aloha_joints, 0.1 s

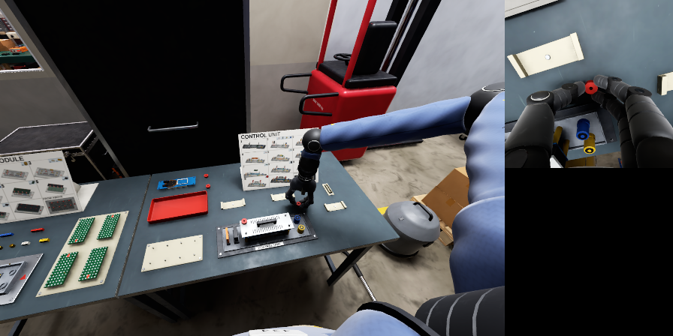R joints 96 54 -122 116 -64 -8 -101, 627 -350 29, 0 0 -100, -35 -94 0, 11, tips 0 -17 176, 15 17 177, -15 16 178. Torso joints 804. Base. Head -12 43. Camera 138 -25 775, 71 -14 -69, -20 -98 0
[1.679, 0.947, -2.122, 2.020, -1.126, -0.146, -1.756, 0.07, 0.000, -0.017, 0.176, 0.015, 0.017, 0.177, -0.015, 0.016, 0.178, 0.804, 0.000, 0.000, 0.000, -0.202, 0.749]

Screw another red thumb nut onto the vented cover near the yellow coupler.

[1.723, 0.958, -2.107, 2.069, -1.168, -0.121, -1.814, 0.00, 0.000, -0.010, 0.174, 0.015, 0.012, 0.176, -0.015, 0.010, 0.176, 0.804, 0.000, 0.000, 0.000, -0.204, 0.750]
